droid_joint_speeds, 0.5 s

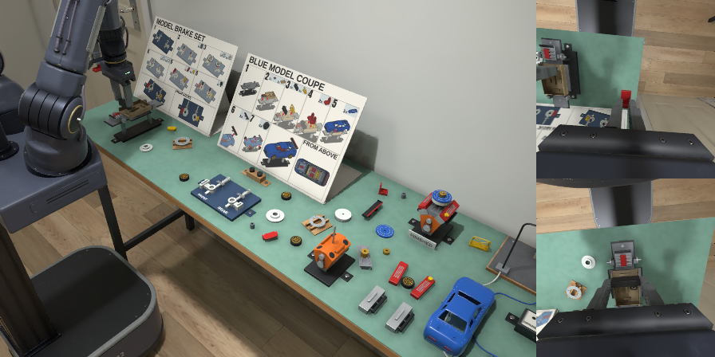R joints -29 39 9 113 -31 46 62, 351 3 127, 0 0 -100, 0 100 0, 52. L joints -18 17 -12 115 -21 53 20, 390 199 188, 0 -1 -100, 0 100 -1, 11. Torso joints 536. Base. Camera -284 -1182 807, 58 53 -62, 67 -74 1

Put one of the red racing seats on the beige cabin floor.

[0.00, 0.01, 0.00, 0.00, -0.01, -0.01, 0.01, 0.63, 0.00, 0.00, 0.00, 0.00, 0.00, 0.00, 0.00, 1.00, 0.000, 0.000, 0.000, 0.000]
